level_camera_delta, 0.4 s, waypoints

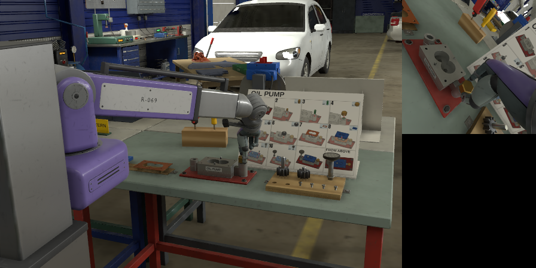R 131 490 1453, -1 100 -1, -5 1 100, 9, tips 14 28 122, 15 70 123, 6 35 83, -8 31 75, -17 31 66. Base. Camera 563, -1 27 96, 100 3 0

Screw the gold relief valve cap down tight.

R499499500501586498491t503518494i502484497m500498494r500498494l501499493 B500500500
